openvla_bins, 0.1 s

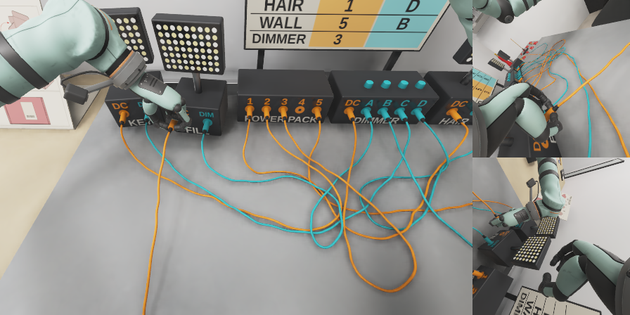R -3 -225 303, 21 8 97, -93 -29 22, 8, tips 15 24 91, 15 55 91, 5 36 62. L -124 -55 451, 0 61 79, -99 -9 7, 0, tips 15 -30 89, 16 -47 91, 6 -37 53. Base. Head 0 34. Camera 1204, 0 -61 -79

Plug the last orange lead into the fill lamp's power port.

128 128 128 128 128 128 27 128 128 128 128 128 128 128 128 128 128 128 128 128 128 128 0 128 128 128 128 128 128 128 128 128 128 128 128 128 128
